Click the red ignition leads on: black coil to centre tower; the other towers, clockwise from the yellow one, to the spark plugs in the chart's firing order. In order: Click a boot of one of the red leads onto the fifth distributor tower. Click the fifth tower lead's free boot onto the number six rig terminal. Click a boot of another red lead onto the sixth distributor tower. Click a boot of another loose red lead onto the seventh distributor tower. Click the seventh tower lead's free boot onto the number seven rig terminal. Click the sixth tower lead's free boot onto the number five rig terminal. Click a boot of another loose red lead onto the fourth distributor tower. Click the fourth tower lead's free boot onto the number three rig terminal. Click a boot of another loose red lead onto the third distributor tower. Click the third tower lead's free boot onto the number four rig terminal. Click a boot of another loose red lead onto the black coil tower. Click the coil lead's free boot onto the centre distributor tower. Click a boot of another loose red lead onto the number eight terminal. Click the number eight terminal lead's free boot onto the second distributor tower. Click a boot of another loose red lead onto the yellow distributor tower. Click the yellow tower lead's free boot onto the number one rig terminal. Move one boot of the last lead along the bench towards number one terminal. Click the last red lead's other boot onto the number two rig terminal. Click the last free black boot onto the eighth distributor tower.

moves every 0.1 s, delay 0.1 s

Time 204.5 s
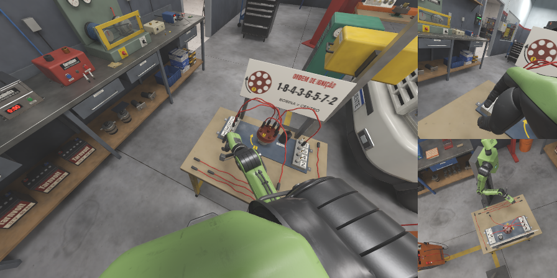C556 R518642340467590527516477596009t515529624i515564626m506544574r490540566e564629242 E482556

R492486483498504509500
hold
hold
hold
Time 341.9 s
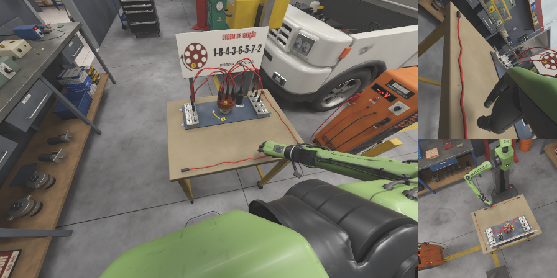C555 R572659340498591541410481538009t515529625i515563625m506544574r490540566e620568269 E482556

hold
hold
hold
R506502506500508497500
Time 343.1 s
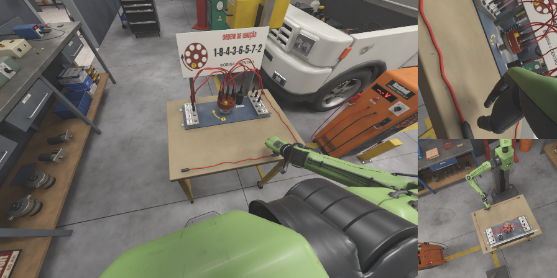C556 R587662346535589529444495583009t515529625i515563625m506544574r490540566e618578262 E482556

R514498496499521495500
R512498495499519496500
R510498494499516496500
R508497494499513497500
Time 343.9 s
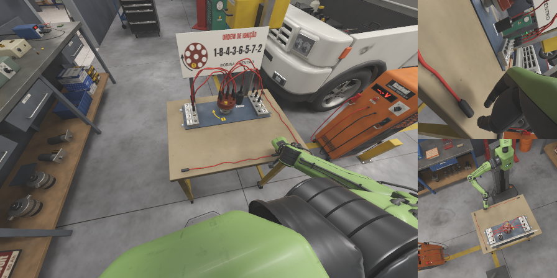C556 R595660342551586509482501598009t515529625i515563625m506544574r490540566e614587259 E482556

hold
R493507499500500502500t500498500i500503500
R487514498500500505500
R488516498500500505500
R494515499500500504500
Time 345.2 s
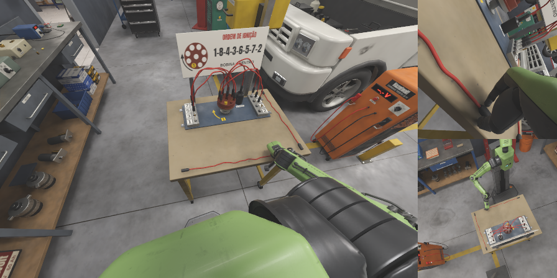C556 R591669341544590508482500598009t515530625i515565626m506544574r490540566e608598254 E482556

Rt500506500i501492500
Rt500505500
Rt500506498i501493498
Rt501514495i502486494m500500497r500500497
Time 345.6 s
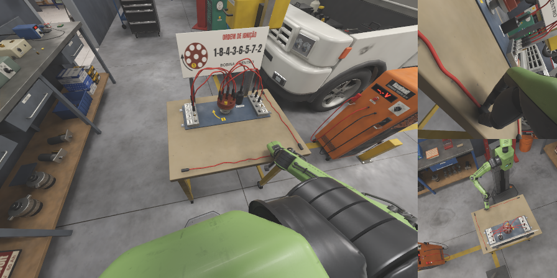C556 R591669341544590508482499598003t515534626i516561627m506544574r490540566e608598254 E482556

Rt503522491i504478490
Rt503523490i504478490m500500497r500500497
Rt503524490i504477490m500500497r500500497
Rm500500497r500500497
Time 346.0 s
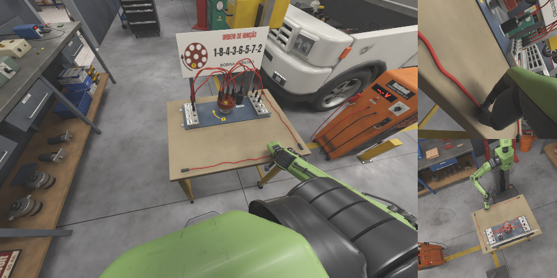C556 R591669341544590508482499598001t515535624i517559626m506544571r490540563e608598254 E482556

Rm500500497r500500497
Rm500500497r500500497
R499493500500498498500
R499481500500494495500m500500497r500501498
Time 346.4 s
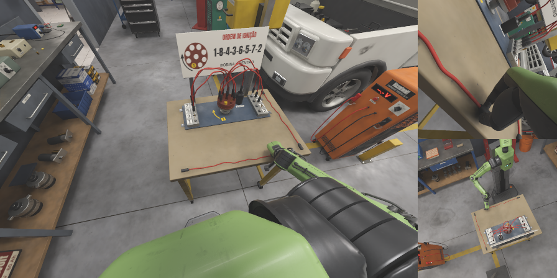C556 R591669341544589508482500598001t515535624i516559625m507544567r490540559e608598254 E482556

R495475505502494497500
R488477512505499504500m500500497r500501499
R482483518508505510500
R480487521509508514500m500501498r500501499
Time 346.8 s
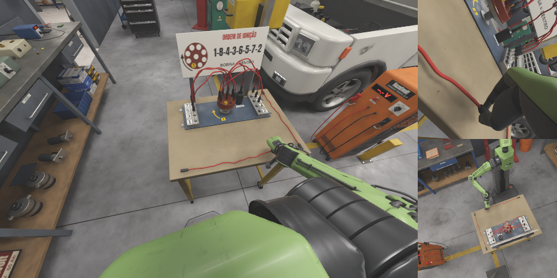C556 R587660345543589515478495597001t515535624i516559626m507544564r490541557e612591257 E482556

R480490522509509517500
R480492523509509518500
R479492524509510519500
R478491525509510520500
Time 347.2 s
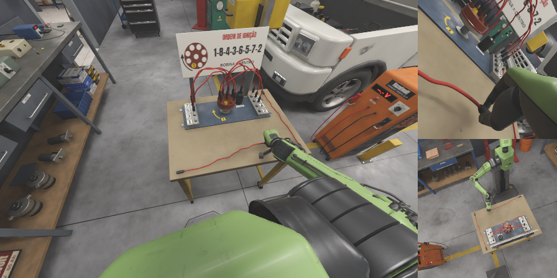C556 R578657354523595522494478597002t515535624i516559626m507545563r490542556e609597259 E482556

R477489526509510521500
R476487527509510522500
R476486529510510523500
R475484532510510524500
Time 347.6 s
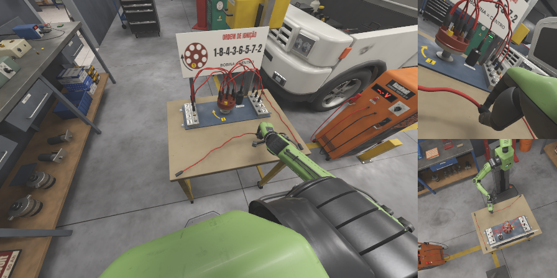C556 R568652366498594533517467593002t515535624i516559626m507545563r490542556e602605261 E482556

R474482534510509525500
R473480535510509526500
R473478537509509526500
R473476539508509527500
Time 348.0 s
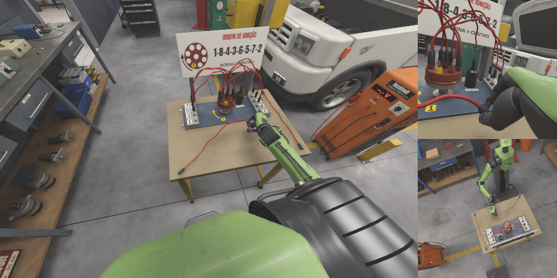C556 R557645378474585546539465585002t515535624i516559626m507545563r490542556e592614267 E482556

R472474541508509527500
R472473543507508526500
R471473542506507525500
R471475540505506524500
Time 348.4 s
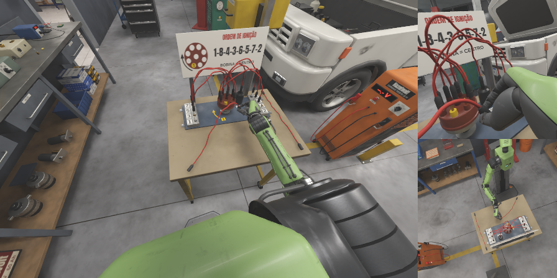C556 R544634396452564560561476575002t514535624i516559626m507545563r490542556e577620279 E482556

R472480536503505521500
R474488531501504518500t506523491r499501499
R480499522499503513500
R488509513497502507500
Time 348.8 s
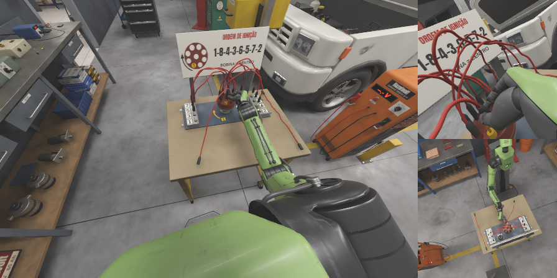C556 R531625413439542567572495569002t515535624i516559626m507545563r490543556e561621291 E482556

R495510506497501503500
R498506502498501501500
hold
hold
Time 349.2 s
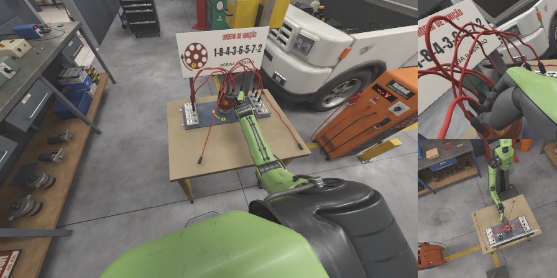C556 R528629415438542567573501568002t515535624i516559626m507545563r489543555e556620295 E482556

hold
hold
hold
R500501500
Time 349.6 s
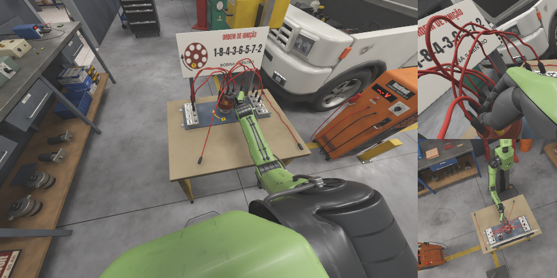C556 R528629415438542566573501568002t515535624i516559626m507545563r489543555e556620295 E482556

R500502500500500500500
R500503500
R500504500
R500504500
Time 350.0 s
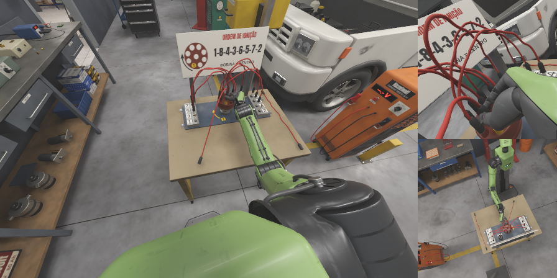C556 R529629415438542566573500568002t515535624i516559626m507545563r489543555e556620295 E482556

R499504500
R499504500
R499503500
R500502500500500500500
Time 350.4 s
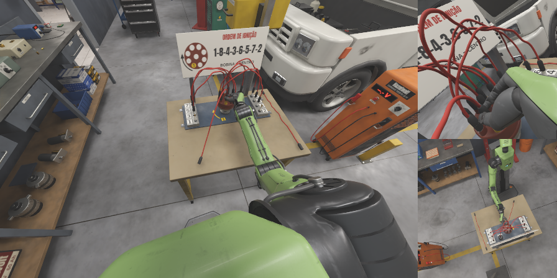C556 R529631415438542566573501568002t515535624i516559626m507545563r489543555e556620295 E482556

hold
hold
R500504500498501500500
R500507501496501501500t505529487i505473487
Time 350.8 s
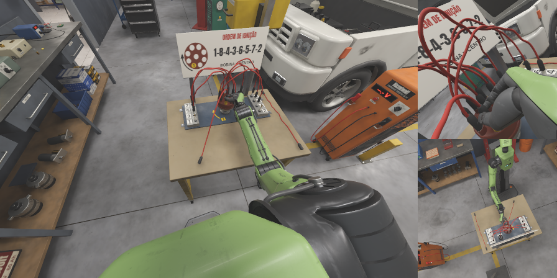C556 R529632416438542566573501568002t516535624i516559626m507545563r489543555e556620295 E482556

R499510501496501501500t504530487i505472487
R499512500496501500500t504530486
R499513500
R499512500
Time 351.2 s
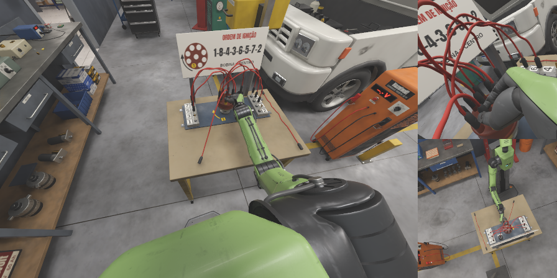C555 R529633416438544566574504567001t517536624i516559626m507545563r489543555e555620296 E482556

hold
hold
R500510500498500500500t502529487i505471486
hold
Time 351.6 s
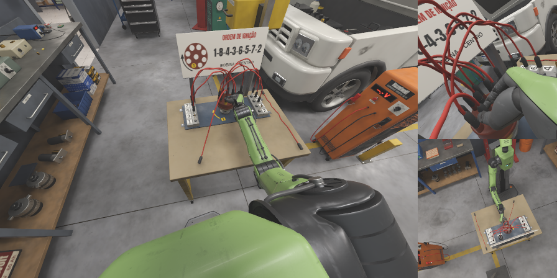C555 R528634416438544566574504567001t518536624i516560626m507545563r489543555e554620296 E482556

hold
hold
R499509500t502528488i505472487
R499506501t501514495i502486495
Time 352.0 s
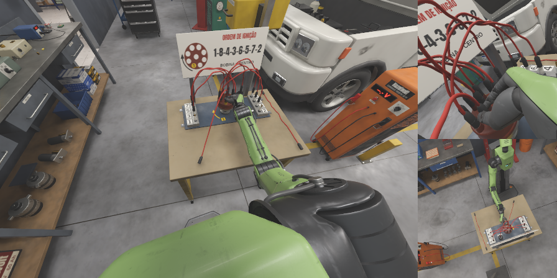C555 R529634416438543566574504567001t518536624i516559626m507545563r489543555e554620296 E482556

R499503501t500499500i501500500
R499502501t500499500i500502500
R499500501499500500500t500498500i499503500
R499493501t500497500i499503500
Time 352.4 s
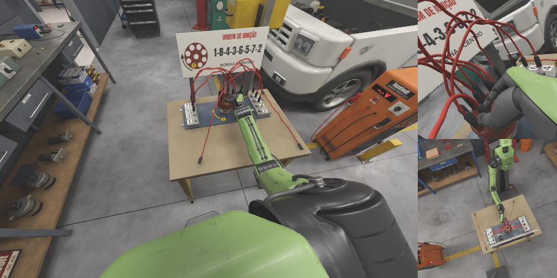C556 R528634416439545565574505567005t518533625i516562626m507545563r489543555e554620296 E482556

R499487500500501500500i500503500
R500489500t500498500
Rt500498500m500499503r500499503
R500500500t498499500i499500500m500498507r501497506
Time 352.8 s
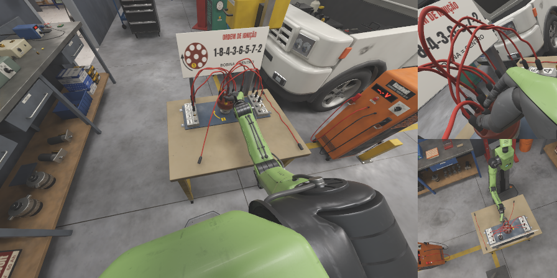C556 R528630416439545566575505566009t517531625i516565626m507545563r489543555e555620296 E482556

Rt498499500m500498507r501498507
Rt498505500i500495500m499500509r500499508
R499501500t499505499i500494499m499501506
Rt501518495i503482494m500501501r500500501
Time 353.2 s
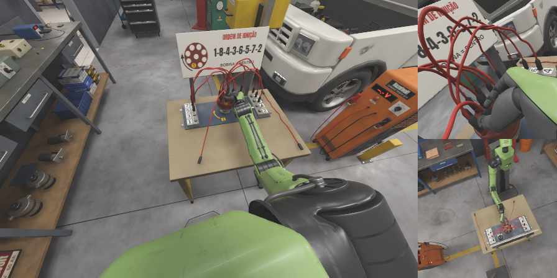C556 R528631416439545566575505566006t515532625i516562626m506543572r490541565e555620296 E482556

R499501501t499500500i501494500m500500501r500500501
R500501501500500500500t500509497i501490497m500499500r500500499
Rt503527488i504474487m500500498r500500498
R500501500t506543475i508462474m500500497r500500497
